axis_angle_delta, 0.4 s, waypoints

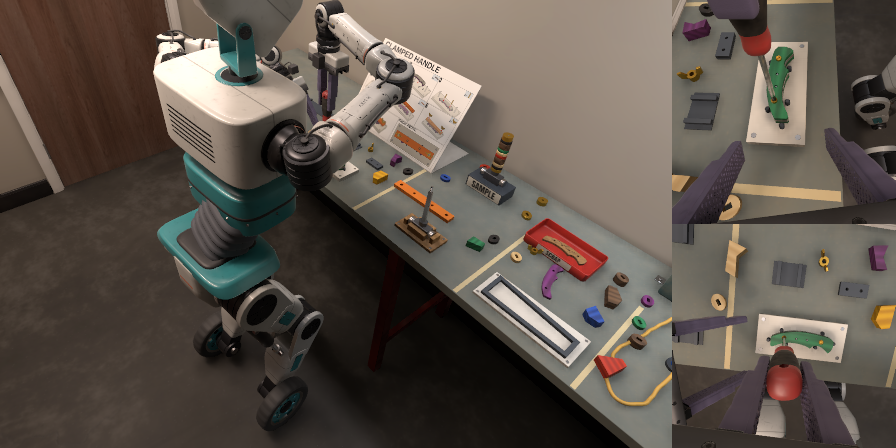R 424 86 202, 0 0 -100, -11 -99 0, 33. L 412 161 70, 6 -57 -82, -99 -10 0, 90. Base. Camera -446 -780 889, 53 49 -70, 71 -71 5

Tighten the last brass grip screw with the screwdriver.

right position: 0.1 0.1 -0.2; rotation: 0.00 0.00 -1.00 51.3; gripper: 0.0
left position: 0.0 0.0 0.0
base: 0.0 0.0 0.0
